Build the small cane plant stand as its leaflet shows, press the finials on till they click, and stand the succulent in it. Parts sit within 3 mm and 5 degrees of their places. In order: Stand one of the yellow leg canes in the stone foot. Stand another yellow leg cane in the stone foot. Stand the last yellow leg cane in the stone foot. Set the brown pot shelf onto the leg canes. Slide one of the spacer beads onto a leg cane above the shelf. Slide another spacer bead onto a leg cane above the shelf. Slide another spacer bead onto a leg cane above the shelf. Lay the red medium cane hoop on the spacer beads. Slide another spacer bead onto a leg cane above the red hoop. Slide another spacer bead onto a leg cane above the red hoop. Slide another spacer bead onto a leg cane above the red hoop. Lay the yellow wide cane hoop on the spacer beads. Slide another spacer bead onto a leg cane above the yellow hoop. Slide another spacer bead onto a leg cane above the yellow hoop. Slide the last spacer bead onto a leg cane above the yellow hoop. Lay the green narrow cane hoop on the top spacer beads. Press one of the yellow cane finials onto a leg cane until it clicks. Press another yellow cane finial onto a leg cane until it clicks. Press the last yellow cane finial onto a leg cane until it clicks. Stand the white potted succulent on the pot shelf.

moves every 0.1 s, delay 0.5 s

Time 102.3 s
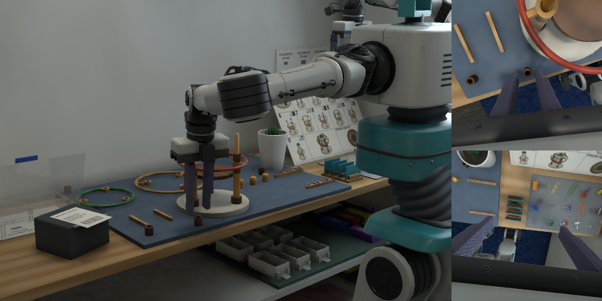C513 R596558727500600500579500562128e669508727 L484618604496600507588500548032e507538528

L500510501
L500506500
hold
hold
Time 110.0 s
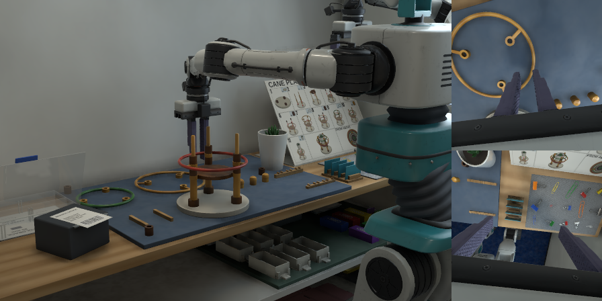C513 R596558727500600500579500562128e669508727 L482613694501600500584500554024e498532620

hold
hold
L500506500
L500513501
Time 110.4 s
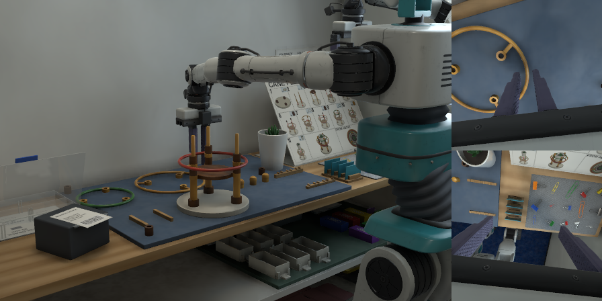C513 R596558727500600500579500562128e669508727 L482619700501600500584500554024e506538631

L500516501
L500515501501501500500
L500513500
L500511500
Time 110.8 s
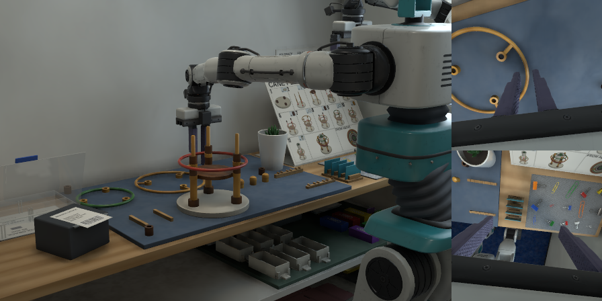C513 R596558727500600500579500562128e669508727 L482619701500600500584500554024e506538631

hold
L500502500
hold
L500500500500500500476
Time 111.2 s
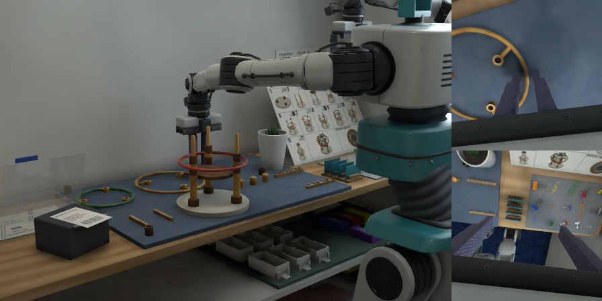C513 R596558727500600500579500562128e669508727 L482626701500600500585499553024e507542632

hold
hold
hold
hold
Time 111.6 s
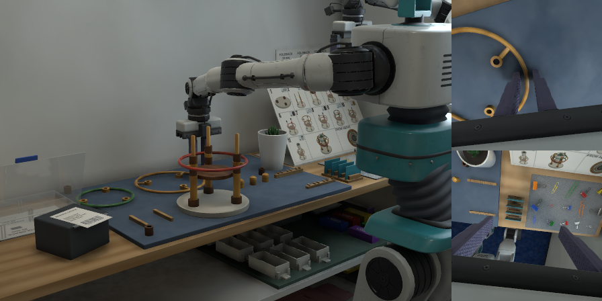C513 R596558727500600500579500562128e669508727 L482628701500600501585499553024e508543632

hold
L500496500
L500488500
L500477499
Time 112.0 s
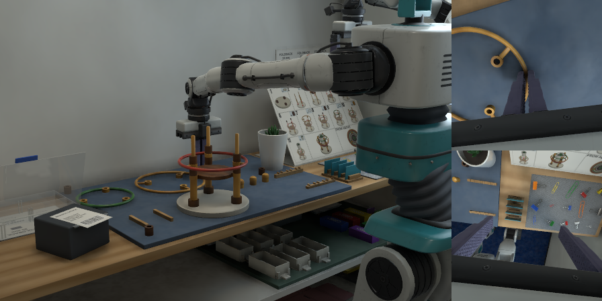C513 R596558727500600500579500562128e669508727 L482628701500600501585499553007e508543632

L500466499
L500460499
L500458500
L500458499
L501459498
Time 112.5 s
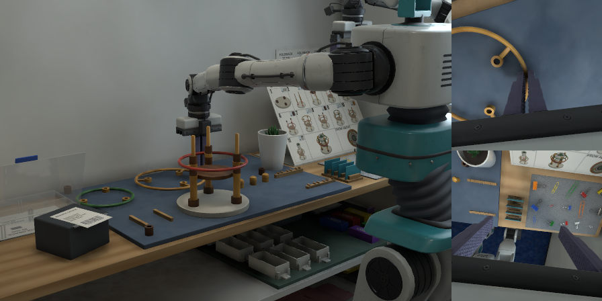C513 R596558727500600500579500562128e669508727 L482624701500600501585499553006e507542631

L502457496499496500500e500473495
L504454492499490500500e498471491
L507453486500486500500
L510454480500483500500
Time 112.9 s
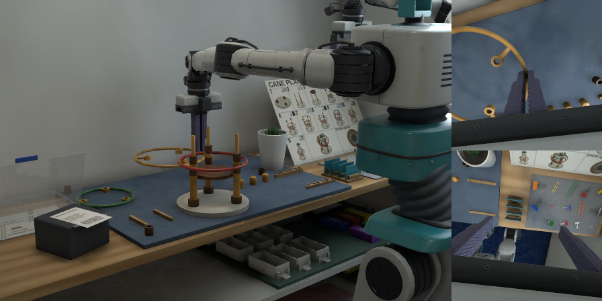C513 R596558727500600500579500562128e669508727 L482607701500600501585499553006e504533629

L513459472499482499500
L517467464499483499500
L520478458499483499500
L523489455499483499500
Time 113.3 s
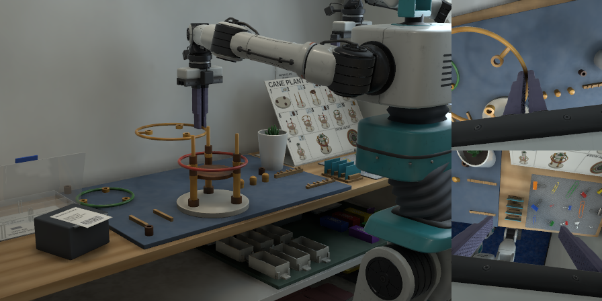C513 R596558727500600500579500562128e669508727 L483587698500600501579500561006e503522626

L525498455499486499500
L527505457499492499500
L524507464e494501467
L518507475499499499500
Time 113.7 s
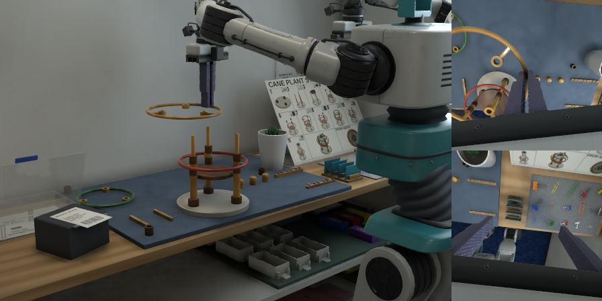C513 R596558727500600500579500562128e669508727 L489571685499600501560500580006e497511612

L511505487499499499500
hold
L501501499
L500501500
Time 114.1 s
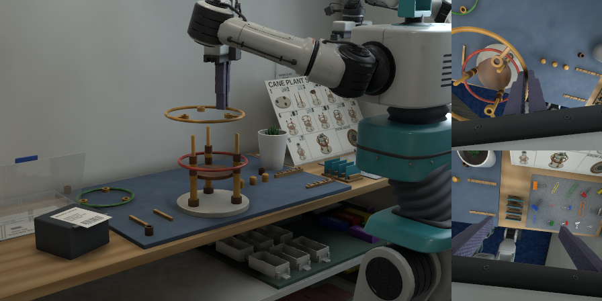C513 R596558727500600500579500562128e669508727 L500570665499600501546500589006e491510593

hold
hold
L500506500
L500512501500499500500
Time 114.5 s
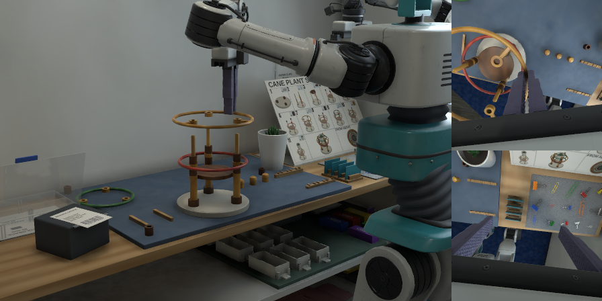C513 R596558727500600500579500562128e669508727 L503572660500600500545500589006e490510586

L499513501
L499512500
L500510500
L500508500501500500500
L500507500
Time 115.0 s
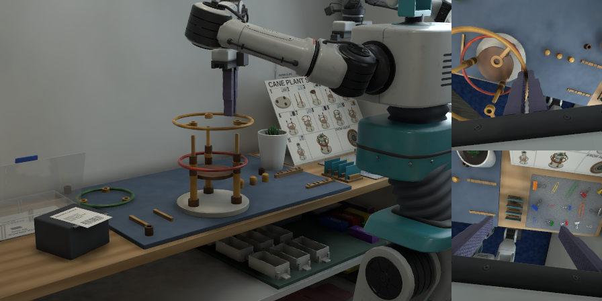C513 R596558727500600500579500562128e669508727 L504574660500600500545500589006e490511587

L500506500
hold
hold
hold
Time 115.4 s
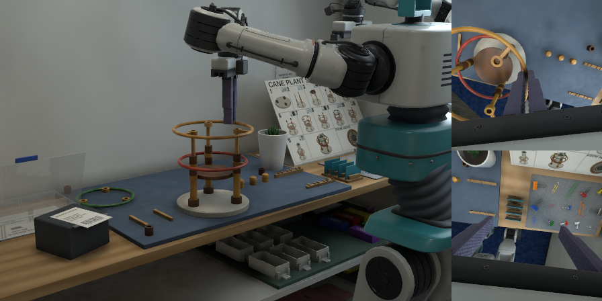C513 R596558727500600500579500562128e669508727 L503579661500600500544500590006e490513587

L500507500
L500514500
L500519500
L500521500
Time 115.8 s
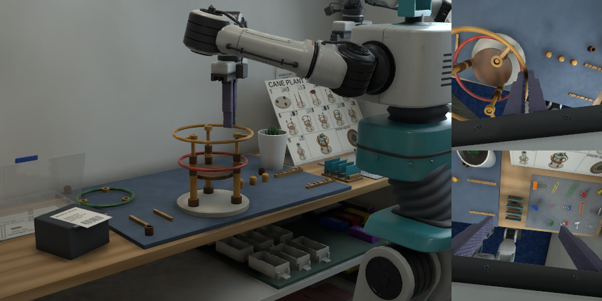C513 R596558727500600500579500562128e669508727 L503581661500600501544499590006e489514586

L500517500
L500511500500500500514e500501501
L500505500
hold
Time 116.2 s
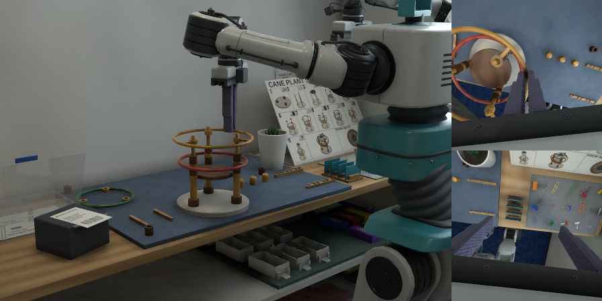C513 R596558727500600500579500562128e669508727 L503584661500600501544499590006e489515586

hold
hold
hold
L500499500
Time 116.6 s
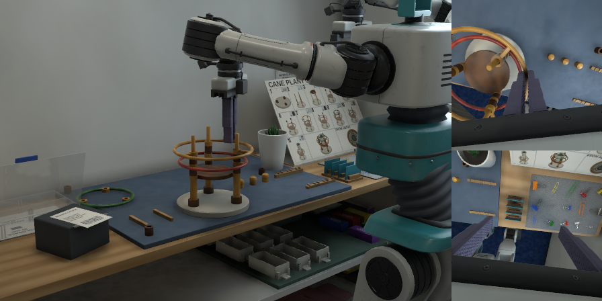C513 R596558727500600500579500562128e669508727 L503591661500600501544499590006e489518587

L500493500
L500487501
L504487508500502500500
L508491517501504501500
L514502530501507502500
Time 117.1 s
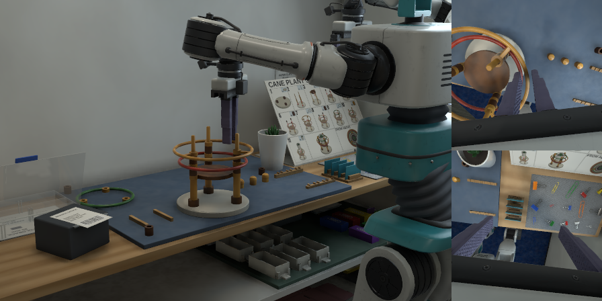C513 R596558727500600500579500562128e669508727 L503591661500600501544499590020e489517587

L520514539501509502500
L521522542502510502500
L520524540503512502512e511506539
L519526538504514503500
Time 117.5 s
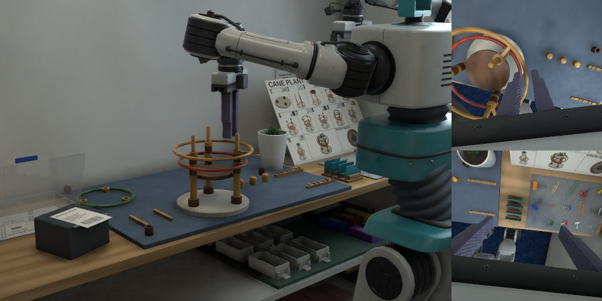C513 R596558727500600500579500562128e669508727 L504587662500600501545499589020e489516588

L518527538504516504500
L518530539504517504500
L518532539504517504500
L518532538504516504500
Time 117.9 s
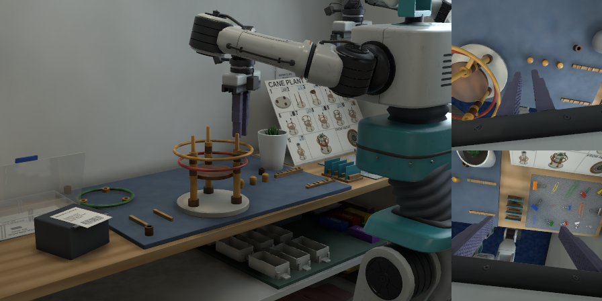C513 R596558727500600500579500562128e669508727 L512591677498600502556499583020e492517604

L517530535504515503500
L513524526504511502500
L508516517503507501500
L503507508
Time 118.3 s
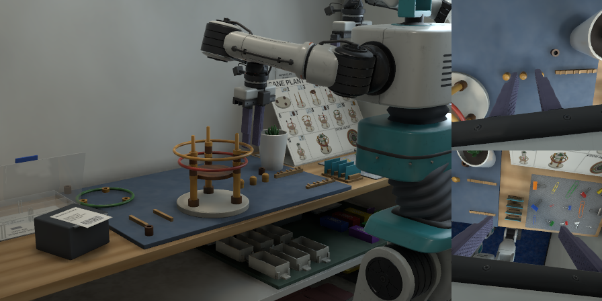C513 R596558727500600500579500562128e669508727 L520603694494600508574499567032e499522620

hold
L500500500
hold
L500501500
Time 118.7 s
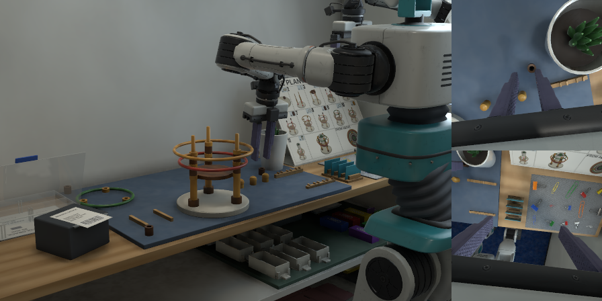C513 R596558727500600500579500562128e669508727 L528616708492599514586500550032e506530631

L499507500
L499513501
L500516501
L500515501
L500513500
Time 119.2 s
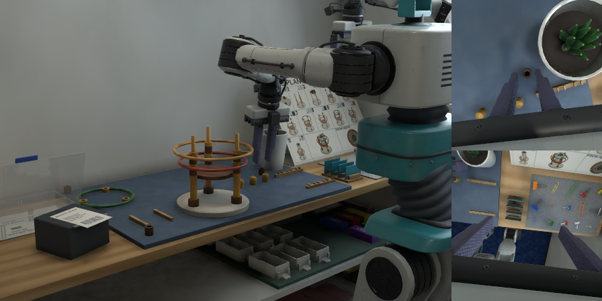C513 R596558727500600500579500562128e669508727 L529618710492598515588499548032e507531633

L500511500
hold
hold
L500500500
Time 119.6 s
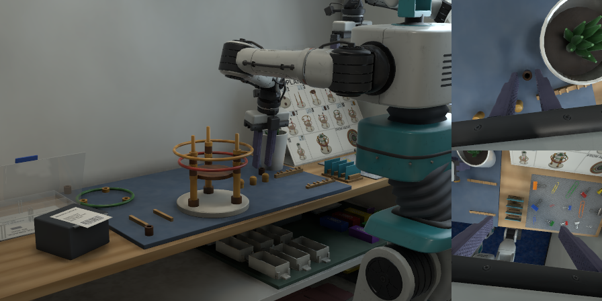C513 R596558727500600500579500562128e669508727 L529622711492599515588499548032e508534633

L500500500500500501468
hold
hold
hold
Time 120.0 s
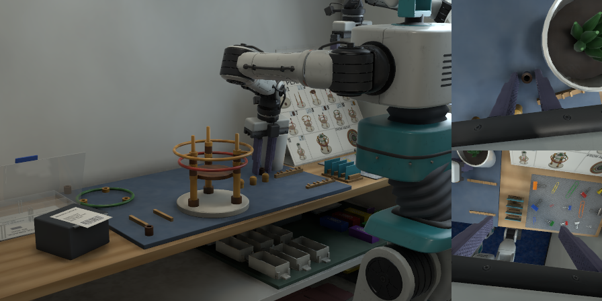C513 R596558727500600500579500562128e669508727 L529627711492599515588499548032e509536634

hold
hold
L500496500
L500490499
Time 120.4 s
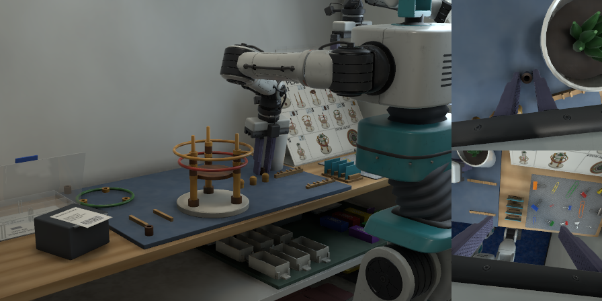C513 R596558727500600500579500562128e669508727 L529627711491598515588500548018e509536634

L498485496
L494482492
L489478484
L483474475
L479471469499499499500e479477467
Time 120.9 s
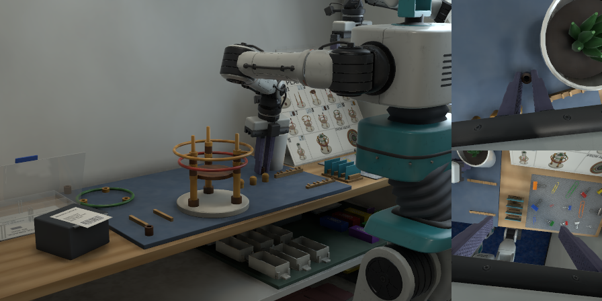C513 R596558727500600500579500562128e669508727 L529626711491598515588500548018e509536634

L478470466
L477469466499499500500
L477469466
L477469466499499500500
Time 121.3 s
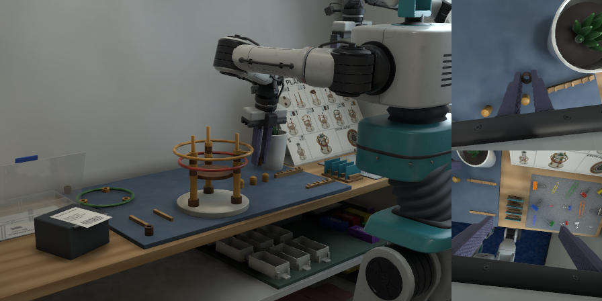C513 R596558727500600500579500562128e669508727 L525617706491598516588500548018e505531629

L477469466
L477469466499499500500
L477470465
L476470465499499500500
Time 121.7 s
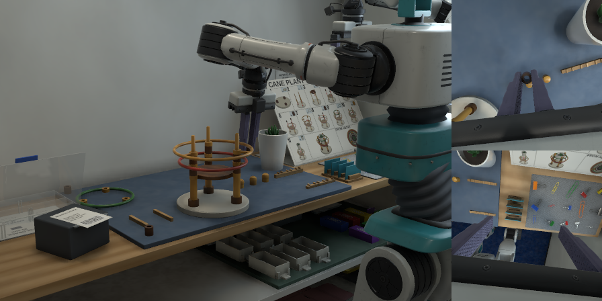C513 R596558727500600500579500562128e669508727 L515603691491598516587500549018e495522614

L476469466
L477470467e501493465
L478472467
L481477471
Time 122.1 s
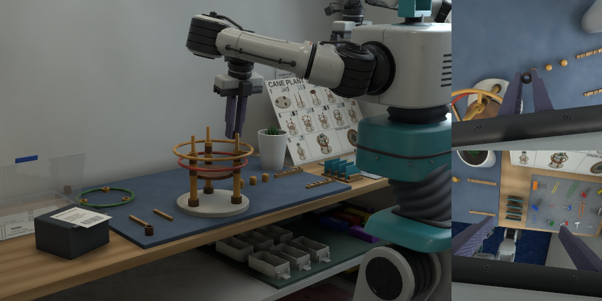C513 R596558727500600500579500562128e669508727 L505590676491598516587500550018e490517596

L486486480
L492493489
hold
hold
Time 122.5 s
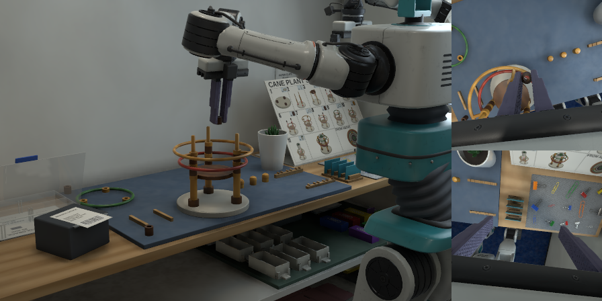C513 R596558727500600500579500562128e669508727 L494576662491598516586500551018e489514579

L499500500
L499500500
L500504501
L500512501
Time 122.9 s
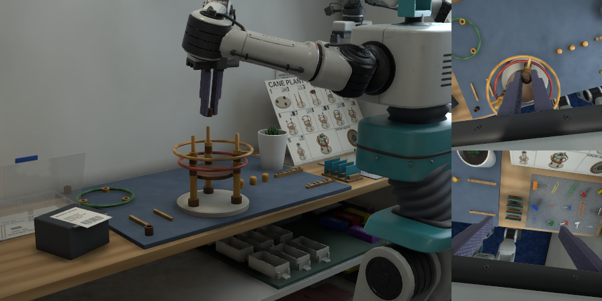C513 R596558727500600500579500562128e669508727 L489571654491598515586500551018e490515570

L499516501
L499514501
L500512501
L500512500
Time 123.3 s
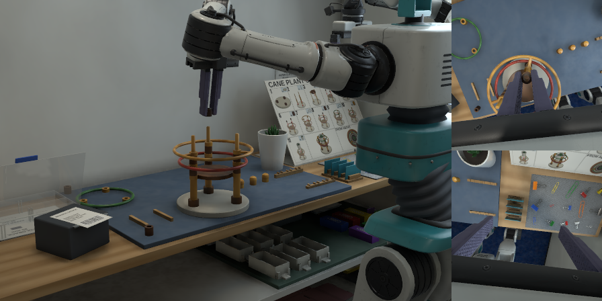C513 R596558727500600500579500562128e669508727 L489571654491598515586500551018e490515570

L500515500
L500521500
L500521500
L500516500e500501499
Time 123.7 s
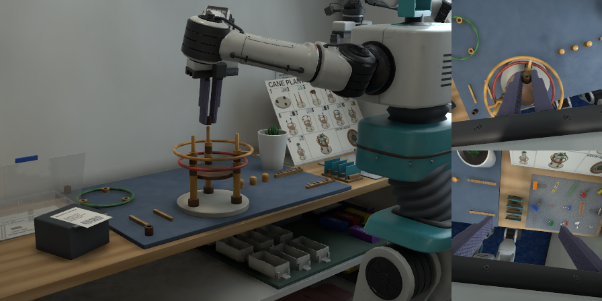C513 R596558727500600500579500562128e669508727 L489577655491598515586500551018e489516570

L500509500e500500499
hold
hold
hold
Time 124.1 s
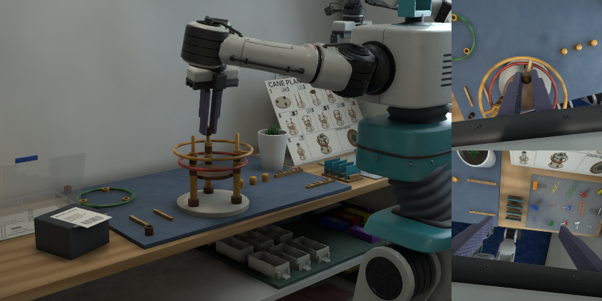C513 R596558727500600500579500562128e669508727 L489585655491598515586500551018e489519570

L500500500500500500514
hold
hold
hold
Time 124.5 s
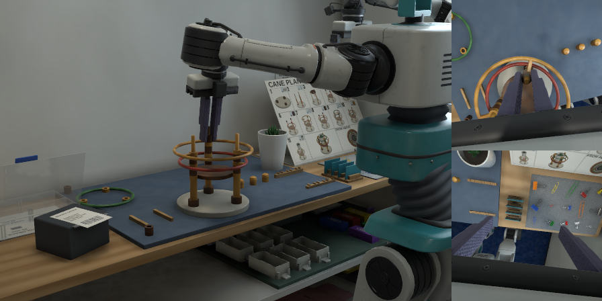C513 R596558727500600500579500562128e669508727 L489588655491598515586500551018e489520570

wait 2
L500496500
L500488500
L500478499
L499469497
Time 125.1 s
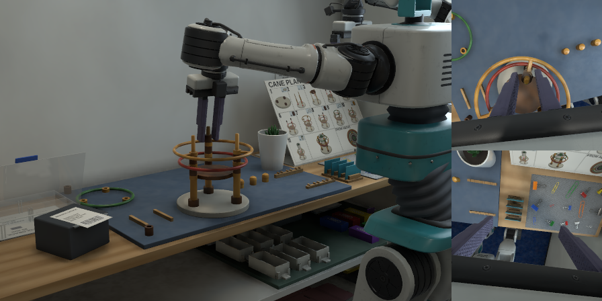C513 R596558727500600500579500562128e669508727 L489588655491598515586500551032e489520569

L492470486
L482480470
L477489459500498500500
L477493454499497499500
L479495453498495499500
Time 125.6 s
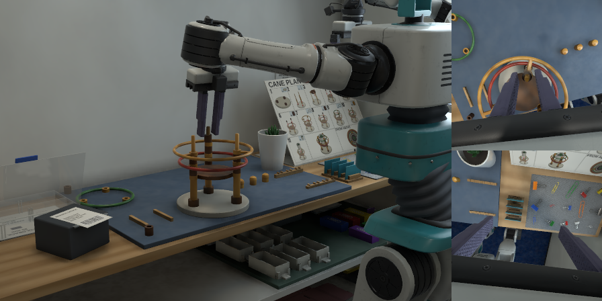C513 R596558727500600500579500562128e669508727 L489583654491598515586500551032e489519569

L481498453498493499500
L482508454498493499500
L482521457498494499500
L483530462498494499500
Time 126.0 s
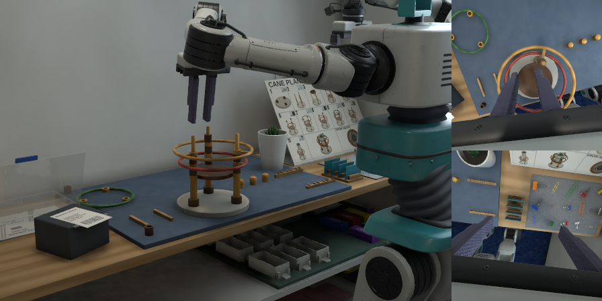C513 R596558727500600500579500562128e669508727 L482573643491598516585500552032e491520559

L484535466498494499500
L485539469498494499500
L485540471498494500500
L486541472498495500500e512510487
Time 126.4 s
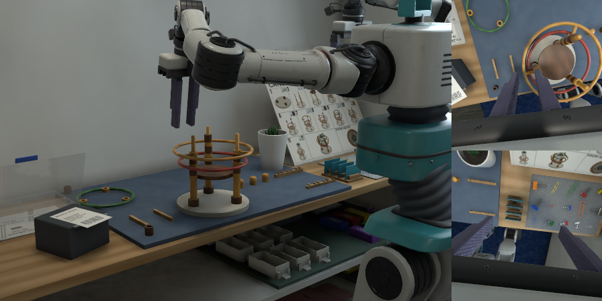C513 R596558727500600500579500562128e669508727 L473573623492599513581499559032e496527544

L486542473499495499500e511509489
L487541474499495499500e508508492
L488540476499495500500
L490535480499496500500
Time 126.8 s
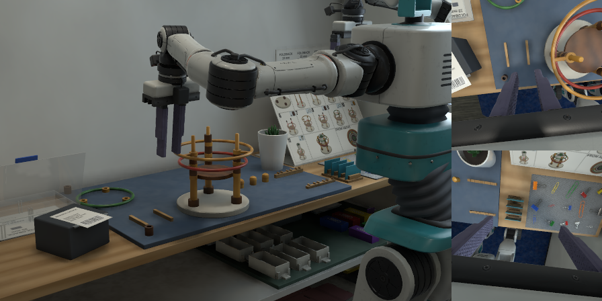C513 R596558727500600500579500562128e669508727 L466588607493599510575499566032e502533533

L493524486499497500500
L496513493
hold
hold
